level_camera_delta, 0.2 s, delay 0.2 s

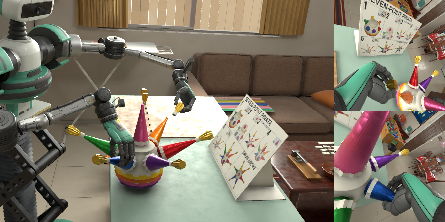R -117 643 1121, -12 98 -13, 86 3 -50, 31, tips 14 24 124, 21 71 125, 4 68 125, -13 65 121, -27 83 109. L 98 577 1492, -40 33 -85, -80 -58 15, 22, tips 15 -25 124, 21 -63 125, 4 -60 126, -13 -56 122, -28 -58 109. Base. Camera 801, 3 37 93, 100 -7 0

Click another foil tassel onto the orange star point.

R500500502500501500485t503519495i500489497m500494498r500497499l500501500 L498502494499499500485t501485496i499509497m501507497l500500500 B500500500
